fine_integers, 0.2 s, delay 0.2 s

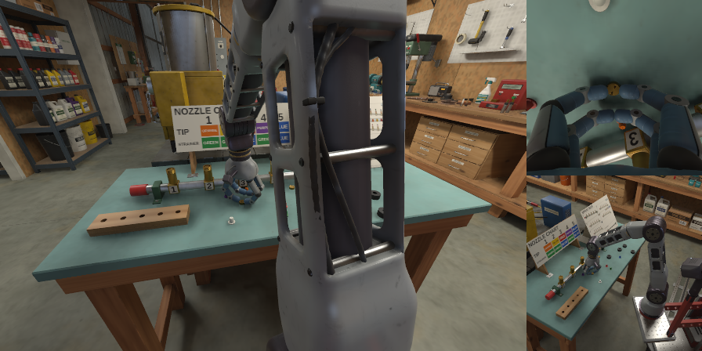R 721 -226 4, 4 -8 -100, 91 41 0, 13, tips 18 -15 130, 18 14 130, -18 7 127, -18 -7 127. Base. Head -47 27. Camera 312 123 366, 61 -65 -46, -73 -68 0
72096,-22574,400,16680,25754,-716,1314,1813,-1497,13037,1842,1417,13011,-1842,724,12710,-1842,-732,12738,0,0,0,-8175,4799

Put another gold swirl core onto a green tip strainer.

72061,-22423,4670,16679,25748,-721,0,1817,-918,12781,1842,534,12635,-1842,641,12691,-1842,-652,12719,-12,-6,0,-8173,4800
